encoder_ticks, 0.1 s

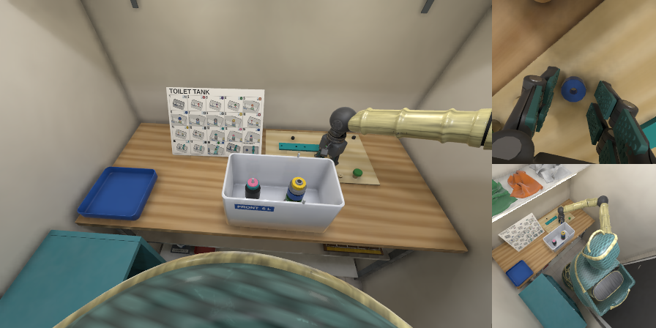R joints 102 37 59 99 97 66 -78, 759 -155 48, -1 0 -100, 69 72 -1, 46. Torso joints 677. Base. Camera 126 20 702, 63 17 -75, 26 -97 0
3209,2466,2718,3177,3147,2795,1164,46,677,0,0,2048

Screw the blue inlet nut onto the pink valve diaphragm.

3194,2464,2719,3172,3134,2786,1167,46,677,0,0,2048
